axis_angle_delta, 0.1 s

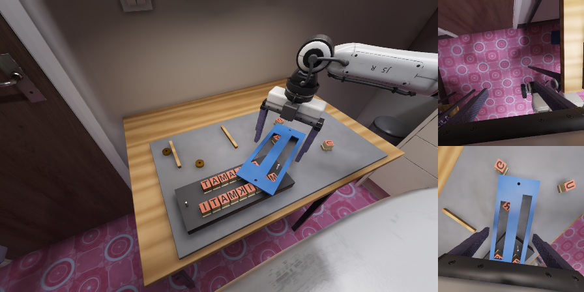R 393 -347 72, -3 8 -100, -87 -49 -2, 121. L 350 330 140, 0 0 -100, 0 -100 0, 128. Base. Head -25 47. Camera 142 -34 461, 62 -29 -73, -42 -91 0

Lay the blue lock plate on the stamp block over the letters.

right position: 0.0 0.1 -0.8
left position: 0.0 0.0 0.0
head: 0.2 0.0
